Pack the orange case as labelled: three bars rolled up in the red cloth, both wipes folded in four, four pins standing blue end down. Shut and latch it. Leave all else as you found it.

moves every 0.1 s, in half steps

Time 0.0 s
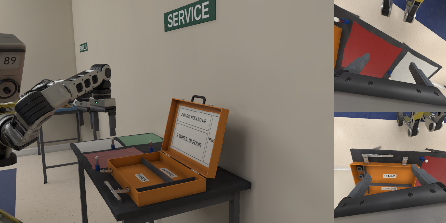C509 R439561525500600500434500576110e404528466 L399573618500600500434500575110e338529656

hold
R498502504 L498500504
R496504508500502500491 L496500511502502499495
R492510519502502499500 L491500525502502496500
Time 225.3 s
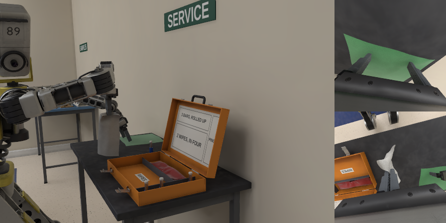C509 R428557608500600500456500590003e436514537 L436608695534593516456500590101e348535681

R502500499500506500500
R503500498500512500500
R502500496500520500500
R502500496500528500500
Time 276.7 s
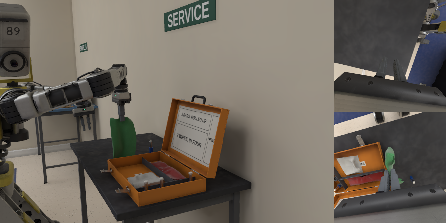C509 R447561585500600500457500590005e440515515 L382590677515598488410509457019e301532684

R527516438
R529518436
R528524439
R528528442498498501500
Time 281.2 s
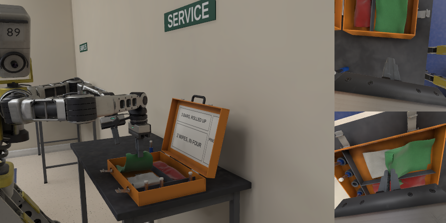C509 R469588539500600499456500590005e434530476 L440590594522592469406513470000e375527662

L554508424496504495500
L551512426499504496500
L549516430499504496500
L544522440499504496500
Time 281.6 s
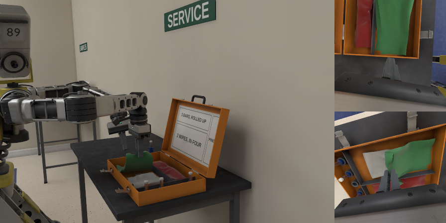C509 R469588539500600499456500590005e434530476 L451593578523591467405514472000e386531648

L536530449
L528538458
L520542467499500498500
L514542476
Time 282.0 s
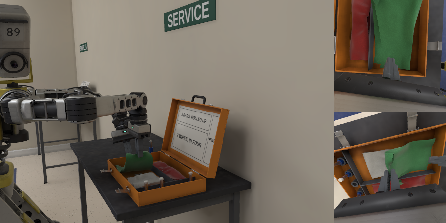C509 R469588539500600499456500590005e434530476 L456601570524591466405515473000e391537637

L510538484
L506532488
L504524492
L502514496
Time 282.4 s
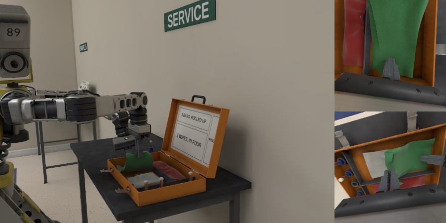C509 R469588539500600499456500590005e434530476 L458607567524591466405515473000e392541633

L502508499
hold
hold
hold
L500502500
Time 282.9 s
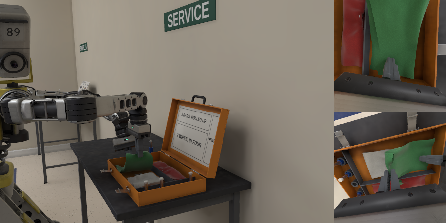C509 R469588539500600499456500590005e434530476 L458608567524591466405515473000e392542632

L502504499
L502504499
L502504499
L502506499
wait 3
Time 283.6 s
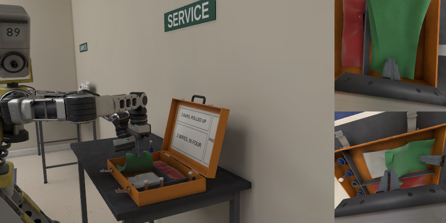C509 R469587539500600499456500590005e434530476 L458608567524591466405515473000e392542632

L502506499500502500500
L503504500
L506506501500504500500
L510506503500506500500
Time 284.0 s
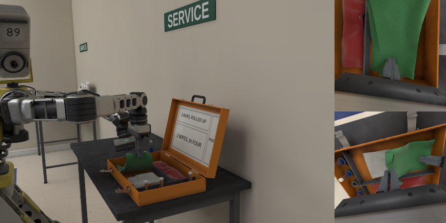C509 R469587539500600499456500590005e434530476 L459608567523591465404515475000e392543631

L511504504502508499500
L511504504502508499500
L512506506500508500500
L512506506500506500500
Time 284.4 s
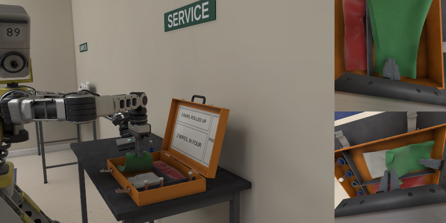C509 R469587539500600499456500590005e434530476 L461608568522591464403515481000e392544629

L511506504502506499500
L508506504
L505506503500502500500
L502506503500502500500
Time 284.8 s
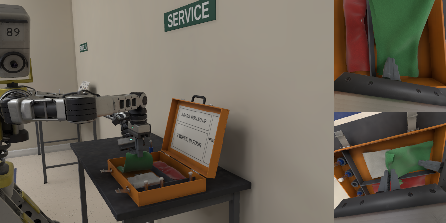C509 R469587539500600499456500590005e434530476 L462608568521591463403515483000e392545628

hold
hold
L501502502
L501498504
L498488507
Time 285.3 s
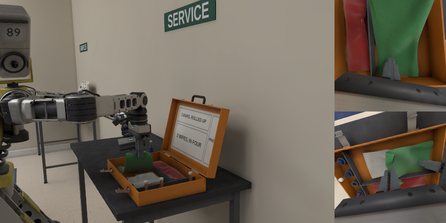C509 R469588539500600499456500590005e434530476 L462608569521591463403516483000e392545628

L493476508
L487462513
L480452523
L473448537
